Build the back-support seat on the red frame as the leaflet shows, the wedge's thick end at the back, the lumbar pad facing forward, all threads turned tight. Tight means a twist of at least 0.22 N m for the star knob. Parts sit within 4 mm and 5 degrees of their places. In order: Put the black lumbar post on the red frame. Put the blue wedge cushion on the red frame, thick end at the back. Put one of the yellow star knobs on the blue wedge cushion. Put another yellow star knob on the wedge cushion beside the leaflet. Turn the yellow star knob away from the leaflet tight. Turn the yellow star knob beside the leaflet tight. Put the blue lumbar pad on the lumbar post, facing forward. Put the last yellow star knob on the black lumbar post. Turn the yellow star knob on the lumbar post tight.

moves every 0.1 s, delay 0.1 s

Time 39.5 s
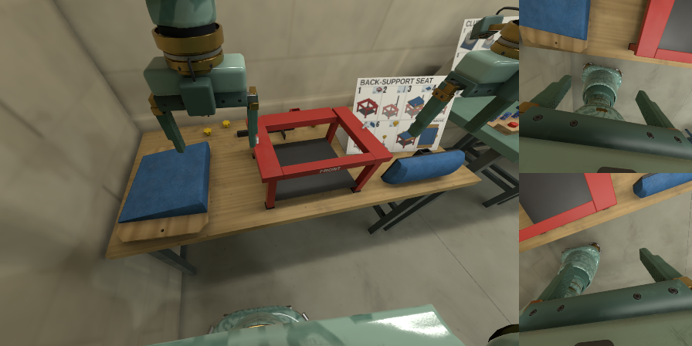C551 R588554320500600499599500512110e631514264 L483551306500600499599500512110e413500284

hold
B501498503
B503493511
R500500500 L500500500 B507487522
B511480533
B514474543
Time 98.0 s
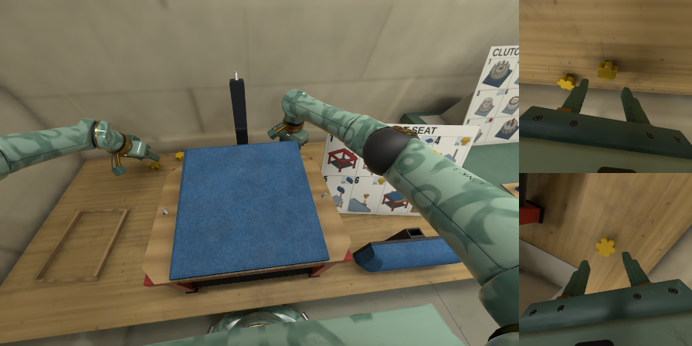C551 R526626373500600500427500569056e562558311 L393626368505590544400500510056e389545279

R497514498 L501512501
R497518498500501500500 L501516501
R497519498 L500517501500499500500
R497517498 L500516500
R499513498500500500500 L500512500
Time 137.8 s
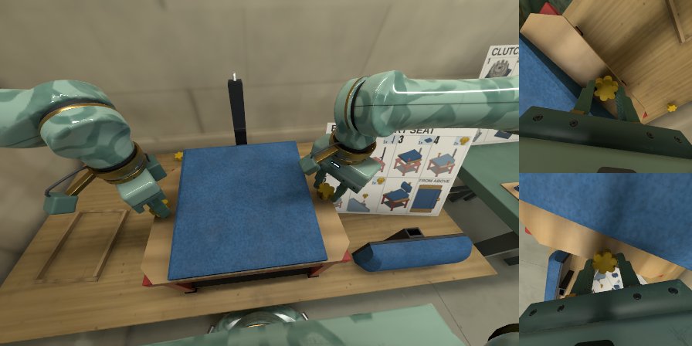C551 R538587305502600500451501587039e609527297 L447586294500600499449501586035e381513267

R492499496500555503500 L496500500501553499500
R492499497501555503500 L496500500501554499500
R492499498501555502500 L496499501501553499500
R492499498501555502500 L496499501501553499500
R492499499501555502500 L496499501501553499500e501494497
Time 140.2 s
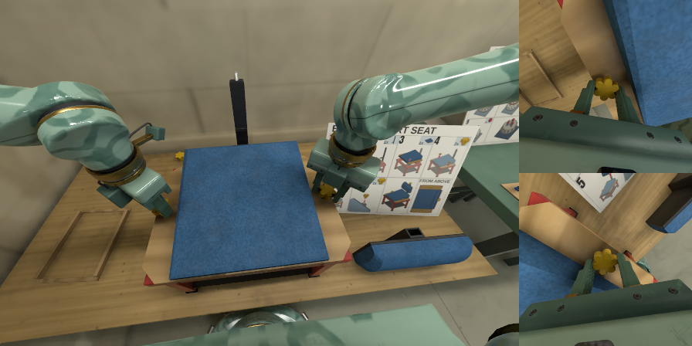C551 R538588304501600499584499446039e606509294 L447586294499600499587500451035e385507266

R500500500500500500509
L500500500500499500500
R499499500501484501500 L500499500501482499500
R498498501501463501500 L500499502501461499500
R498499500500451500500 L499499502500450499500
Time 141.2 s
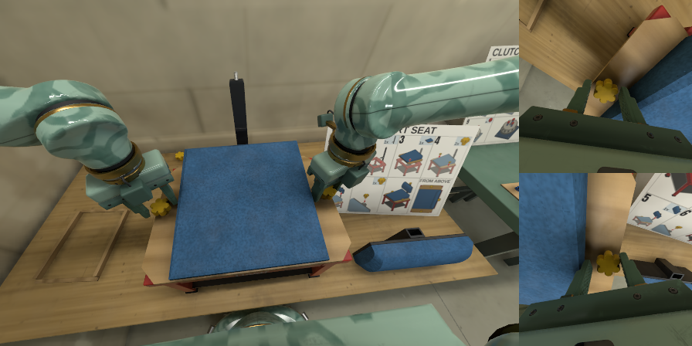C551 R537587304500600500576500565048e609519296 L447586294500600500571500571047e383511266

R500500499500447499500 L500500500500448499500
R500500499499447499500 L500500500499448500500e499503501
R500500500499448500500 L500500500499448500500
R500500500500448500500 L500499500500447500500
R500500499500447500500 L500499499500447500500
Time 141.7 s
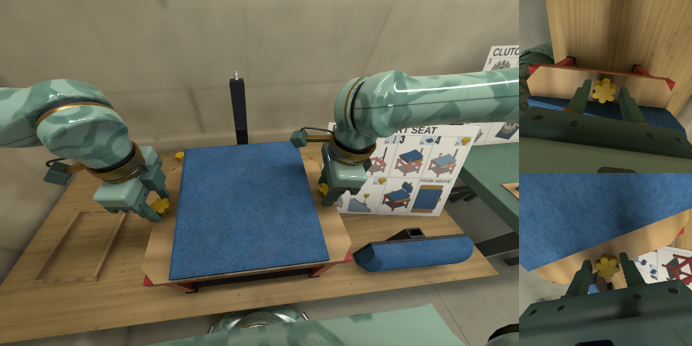C551 R537587304500600499486501599048e610526296 L447586294500600500478500598047e382513266

R500500499500447499500 L500500499500448499500
R500500500500448499500 L500500500500447499500e499504500
R500500500500448500500 L500500499499447500500
R500500500500448500500 L500499499499448500500
R500500499500447500500 L500500500500447500500
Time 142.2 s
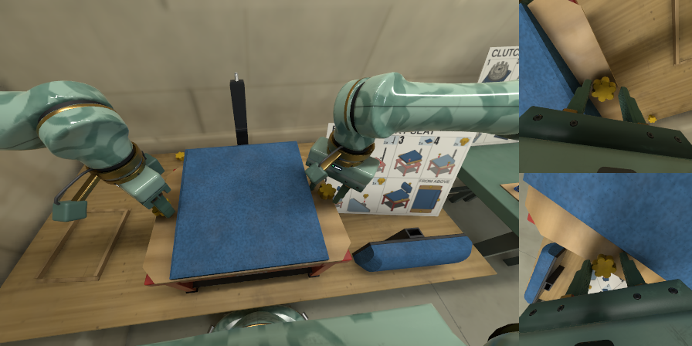C551 R537588304500600499409500541048e610533297 L447586295501600499406501534047e381517267

R500500499500447500500 L500500500500447500500
R500500500500448500500 L500500499500448500500
R500500500500448500500 L500500500500448500500e498504500
R500500500500447500500 L500500500499447499500
R499500500500447499500 L500499499499447499500
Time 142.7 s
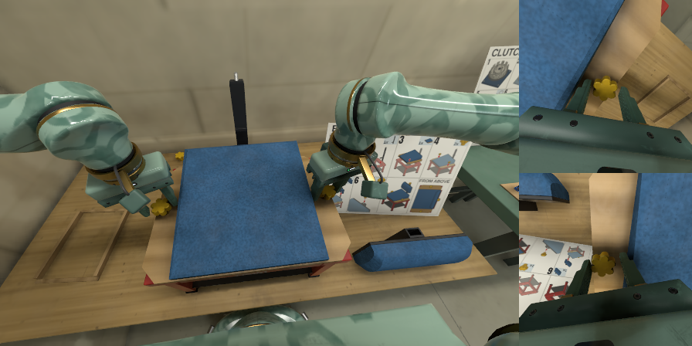C551 R538587304500600499417499445048e610540297 L447586295501600500421501438047e380521267

R499500499500448499500 L500499499500448500500
R500500499500448500500e497518500 L500500499500448500500
R501500499499448500500 L500500499499448500500e500504501
R500500500500464500500 L500500500499464500500
R499499500500485500500 L500500500500485500500
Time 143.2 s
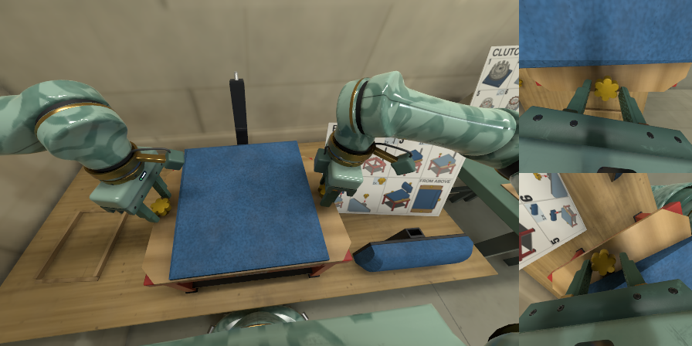C551 R537587304500600500492500400048e608548298 L447586294501600500500500400047e380524267

hold
R500500499500501500460 L500499499500500500460
R501500499500501500460 L500499499500500500460
R501500499500500500460 L500499501500500500490
R500500498500500500490 L500499501501501500490
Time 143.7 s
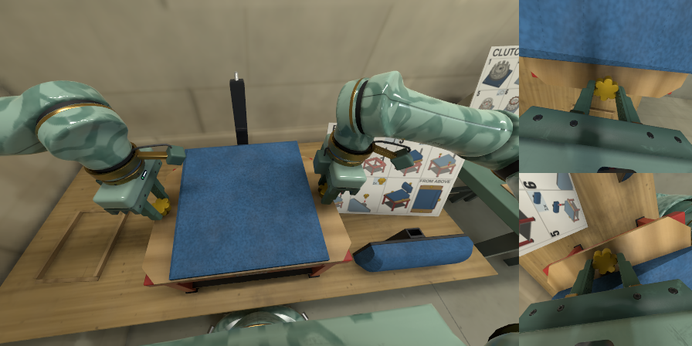C551 R537587304500600500495500400039e608548298 L447586294500600499503499400035e380524267

R500500498499501500490 L500499501501501500490
R500500498499517500490 L500499501500516500500
R500500498500539500500 L500499501501538500500
R500500497500551501500 L500499501501550500500
R500500497500555501500 L500499500501553500500
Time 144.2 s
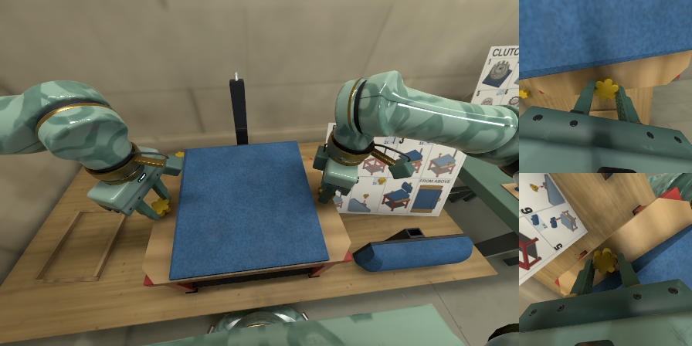C551 R537587305500600500449500414039e609544298 L447586294501600499457500410035e380523267

R500500496500556501500 L500499500501553500500
R499500495500555500500 L500499500501553500500e501490499
R499500494499555501500 L500499499502552500500
R498500494499555501500 L499499499502552500500
R497500494499555501500 L499499499501553500500
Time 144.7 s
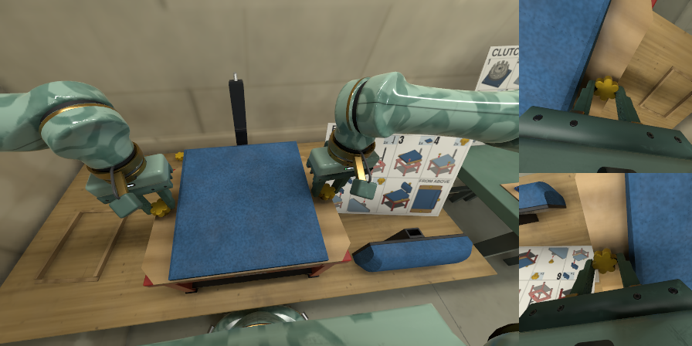C551 R538588305501600501400501501039e610535297 L447586294500600499401500489035e380519267

R496500493499555501500 L498499499502553500500
R495500494499555502500 L498499499502553499500
R494500494500555502500e500493500 L498499499501553499500e501491497
R493499494500556502500e499491500 L497499499501552499500
R492499495500556503500 L497499499501552499500
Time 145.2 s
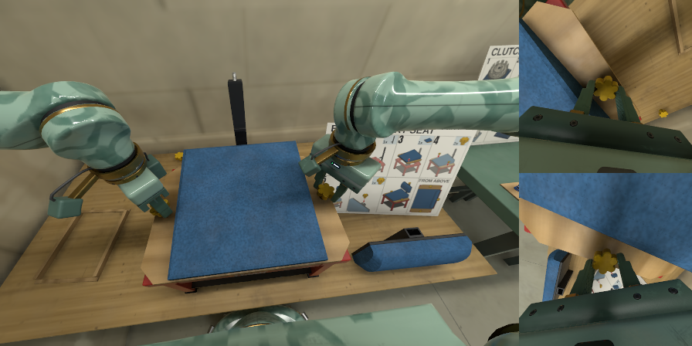C551 R538588305502600500450501586039e609529297 L447586294500600499437501578035e381515267

R492499496500555503500 L496499499501553499500
R492499497501555503500 L496499500501553499500
R491499498501555502500 L496499500501552500500
R491499498501555502500 L496499501501552500500
R492499499501556502500 L496499501501553500500
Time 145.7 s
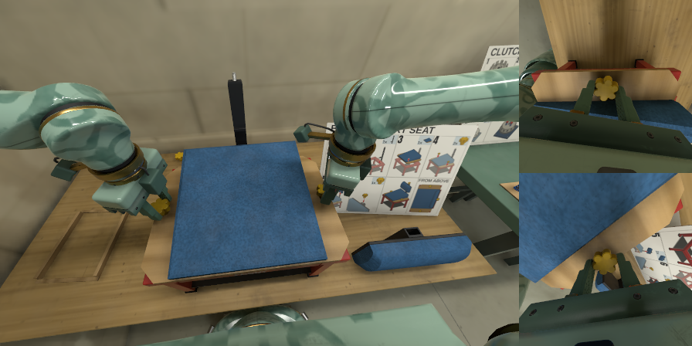C551 R538588304502600499549500587039e608521296 L447586294500600499533501594035e382513267

R492499500501555502500 L496499502502552500500e501491497
R492499501502555502500 L496499502502553500500
R493499501502555502500 L496499502502552499500
R493499502502556502500 L496499503502553499500
R494499502501555501500 L497499503502552499500
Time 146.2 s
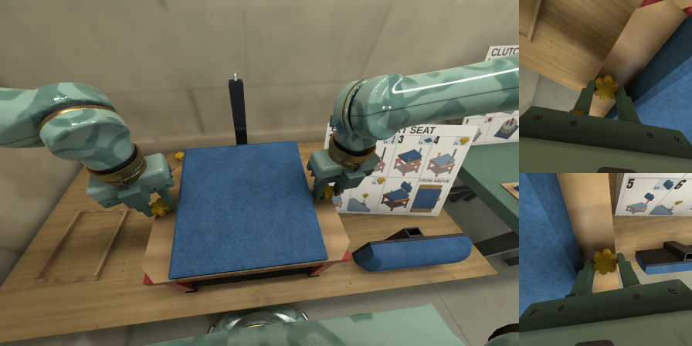C551 R538588304501600499600499501038e607514295 L447586294500600499597500523035e383509267

R495499502501555501500 L497499503502552499500
R495499502501554501500 L498499503502552499500
R496499502501538501500 L498499503502537499500
R496499501502516501500
L499499503501503499500
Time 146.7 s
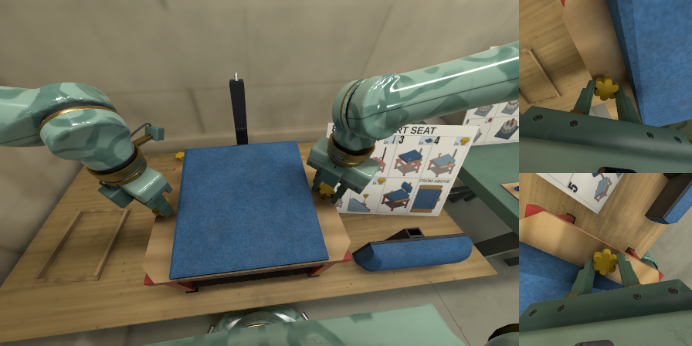C551 R538588304501600499574498432038e605508294 L447586294499600499588500452035e384508267

R497499501501501501500
hold
R499500500500500500500 L499500500500500500500
hold
hold
hold
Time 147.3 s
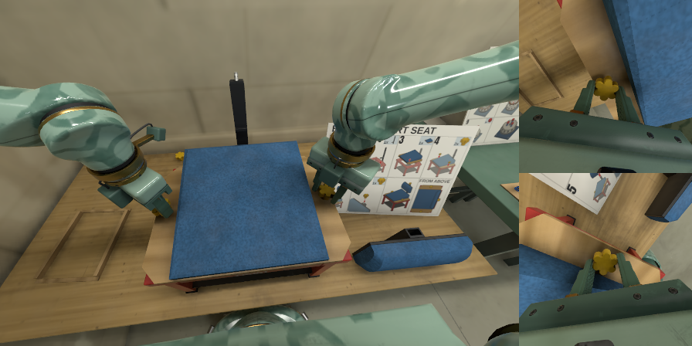C551 R538588304501600499574498432038e605508294 L447586294499600499587500450035e385508266

hold
L500500500500500500500
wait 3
R500500500500500500510 L500500500500500500512
R500500500500500500509
hold
hold
R499499499501492501500 L500499500501490499500
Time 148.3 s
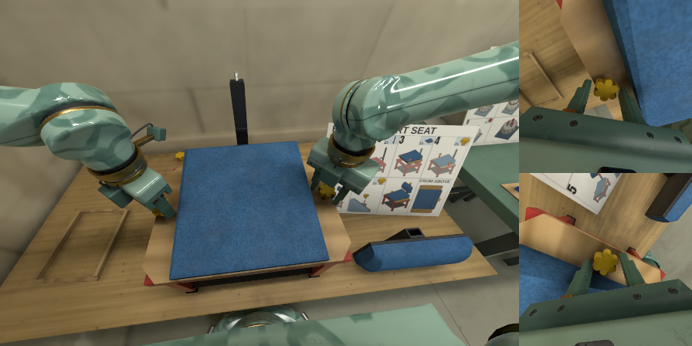C551 R538588304501600499574498432047e605508294 L447586294499600499587500450047e385508266

R498498500501472501500 L500499501501469499500
R498498501500455500500 L499499502500453499500
R499500500499448500500 L499499501500448499500
R500500500500447500500 L500500500500447500500
R500500500500447500500 L500500500500447500500e499504501
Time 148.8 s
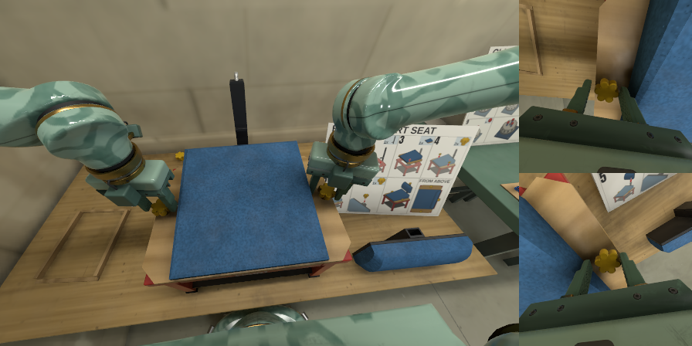C551 R537588304500600499600500495047e607514295 L447586294501600500598499519047e383511266

R500500500500448499500 L500500500500448499500
R500500500500448499500 L500499499500447499500
R500500499500448500500 L500500499499448499500e499503500
R500500499500447500500 L500500500499448500500
R500500499500447499500 L500499500500447500500
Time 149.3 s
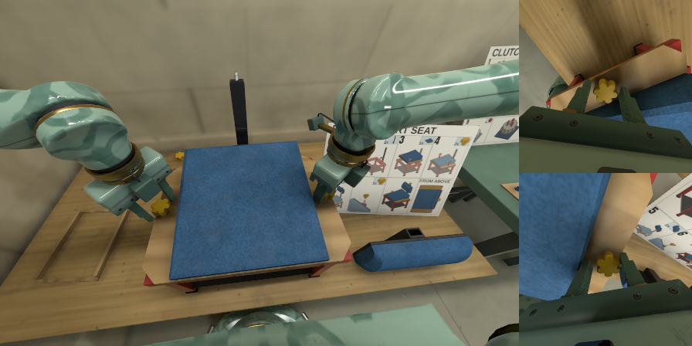C551 R538588304500600500566500575047e609520296 L447586294501600500546500589047e382513266

R500500500500448499500 L500499500500448500500
R500500500499447500500 L500500499499447499500
R500500500500448500500 L500500500500448499500
R500500500500448499500 L500500499500448500500
R500499499500447499500 L500500499499447500500e499504502
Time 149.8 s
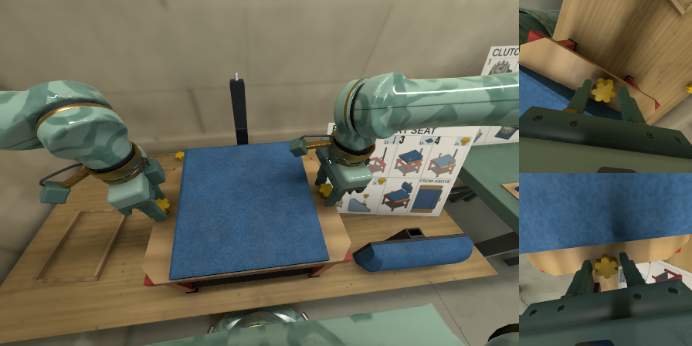C551 R537588304500600499462500592047e610528297 L447586294501600500441500580047e381517266

R500499499500448500500 L500500500499448500500
R500500499500448500500 L500499500500448500500
R500500500500448500500 L500500499500447500500
R500500500500448500500 L500500499500447500500
R500500500500447499500 L500500499499447500500e499506501
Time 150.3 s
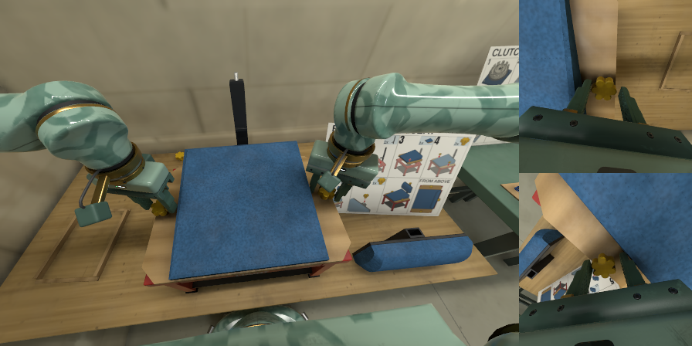C551 R537588304500600499402500518048e610535297 L447586294501600500400501493047e380521267

R500500500500447499500 L500500500500448499500
R499500500500447500500 L500500500500448500500
R499500499500448500500 L500500499499448500500e499505501
R500500499500448500500 L500499500499448500500
R500500499499447500500 L500499500500447500500
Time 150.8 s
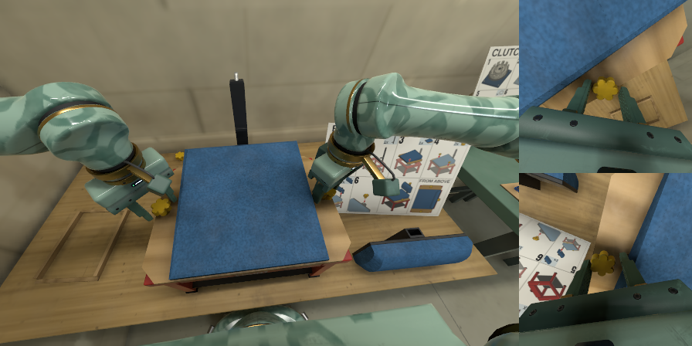C551 R537588304500600500426500433048e609541298 L447586294500600500444500417047e380524267

R500500500499456500500e497516500 L500500499500456500500
R500500500500477500500 L500500500500477499500
hold
L500499499500499500500
R500500499500501500460 L500500499500500500460
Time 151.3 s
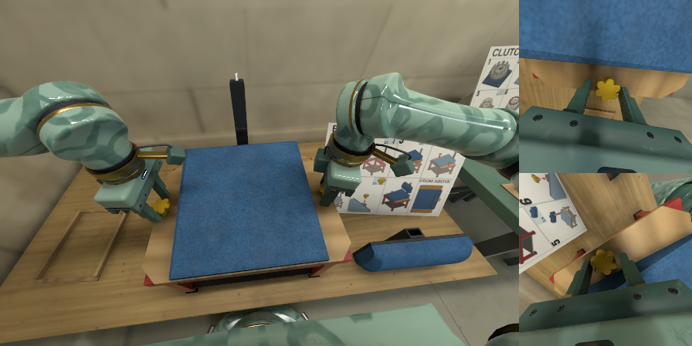C551 R537588304500600500478500402047e608547297 L447586295501600500502500400047e379527267

R500500499500500500460 L500500499500501500460
R499499497499500500490 L500499499500500500460
R499499497499500500490 L499499501501500500490
R499499497500509500490 L500499501501509500490
R499499497500530500500 L500499501501529500490
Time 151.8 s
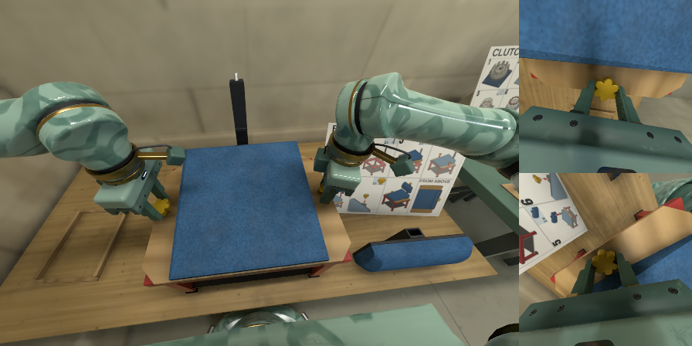C551 R538588304500600500476500403037e608546298 L447586294501600499500499400035e379527267

R499499497500547501500 L500499501501546500500e502490500
R499499497500553501500 L500499501502552500500
R498499496500555501500 L500499500502553500500
R498499496499555501500 L499499500502553500500
R497499495499555501500 L499499500502553500500
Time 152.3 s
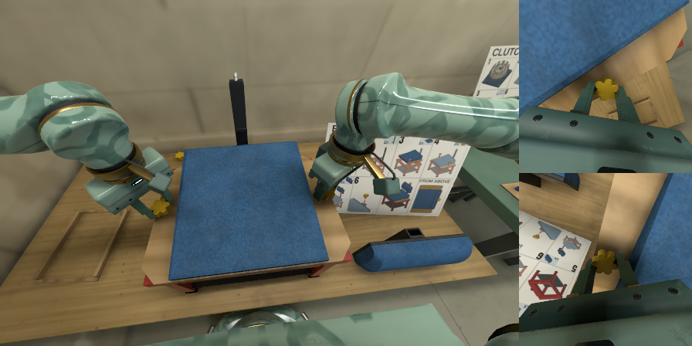C551 R538588305500600500409500458036e610538297 L447586294501600498423499436035e380522267

R497499496500554501500 L499499499502552500500
R496499496500554501500 L499499499502552499500e501491498
R496499496500555501500 L499499499502553499500
R495499496500555501500 L498499499502553499500
R495499496500554501500 L498499499502552499500
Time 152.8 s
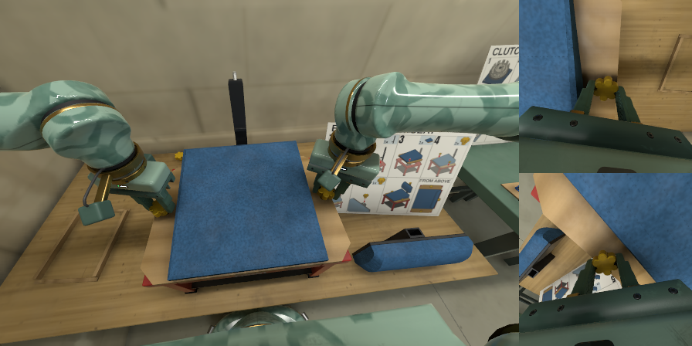C551 R538588304501600500417501556036e609530297 L447586294500600499405500531035e381518267

R494499497501555502500 L497499499501552499500
R494499497501555502500 L497499499501553499500e500491496
R494499497501555502500 L497499499501553499500
R494499498501554501500 L496499500501552499500
R494499498501554501500 L496499500501552499500
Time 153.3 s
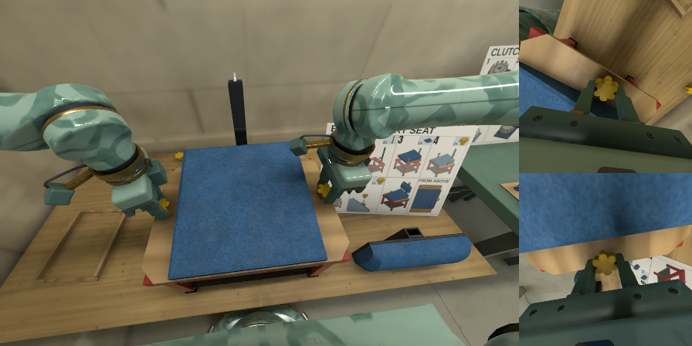C551 R538588304501600499506501600036e608524296 L447587294500600500475500597035e381515267

R493499499502554501500 L496499500501552499500
R493499499502555501500 L496499501501553500500
R494499499502555501500 L496499501501552500500
R494499500501555501500 L496499502501552500500e501493498
R494499500501555500500 L496499502501553500500e502492498
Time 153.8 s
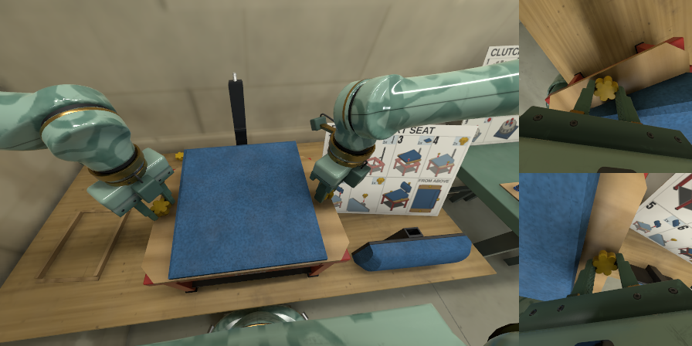C551 R538588304500600499589500546036e608516295 L447587294500600499568500573035e382512267

R494499500501555500500 L496499502502552500500e502491497
R494499500501555501500 L497499503502553500500
R495499500501554501500 L497499503502553500500
R495499500501554501500 L498499503502552499500
R495499500501547501500 L498499503502544499500
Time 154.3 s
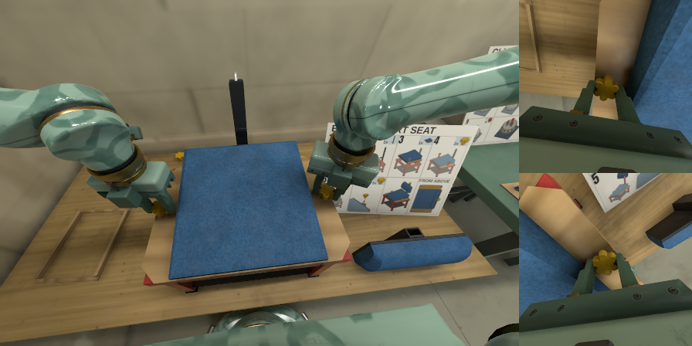C551 R538588304500600499590499457036e606510295 L447587294500600499600500491035e383509267

R496499500501525501500 L498499503502524499500
hold
hold
R499499500500500500500 L499500500500500500500
hold
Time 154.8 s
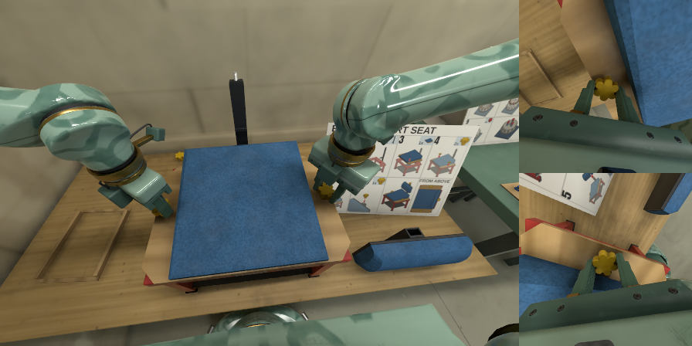C551 R538588304500600498565499424036e604506294 L447587294500600499587500451035e384508266

hold
hold
L500500500500500500500
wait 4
R500500500500500500512 L500500500500500500512
hold
hold
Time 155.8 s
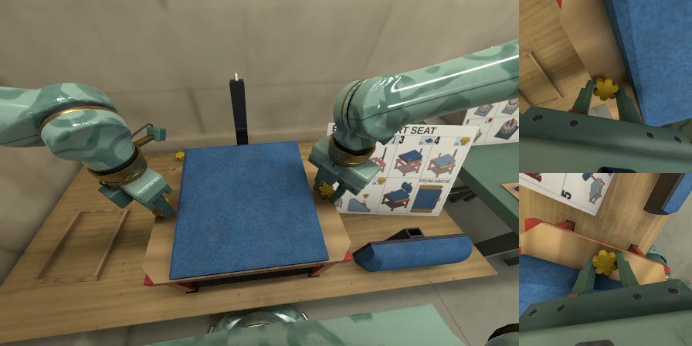C551 R538588304501600498565498424048e605506294 L447587294500600499587500451047e385508267

R500499499
R499499499501491500500 L500499500501488499500
R498499500501470501500 L499499501501467499500
R497499500500454500500 L499499502500452499500
R499500499500448500500 L500499501500448500500
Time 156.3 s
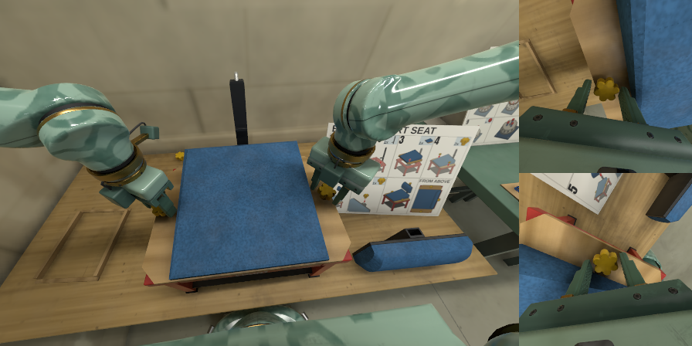C551 R538588304500600499585500447048e606509295 L447587294501600500598499481047e383510266

R500500499500447500500 L500500500500448500500
R500500500500448500500 L500500499500448500500e499502500
R499500501500448499500 L500500500500448499500
R499500501500447500500 L500500500500447499500
R499500500500447500500 L499500500499447499500
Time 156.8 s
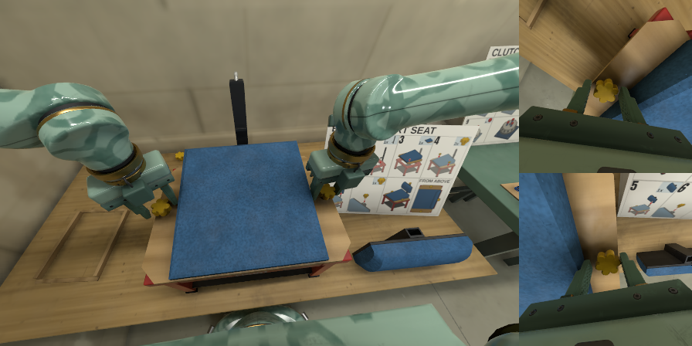C551 R537588304500600500590500543048e608517296 L447586295501600500568499573047e382512266

R499500499500448500500 L500499499499447500500
R500500499500448500500 L500499499500448500500
R500500499500448499500 L500500499500448500500e498504500
R500500499500448499500 L500500500500447499500
R500500500500447499500 L500500500499447499500
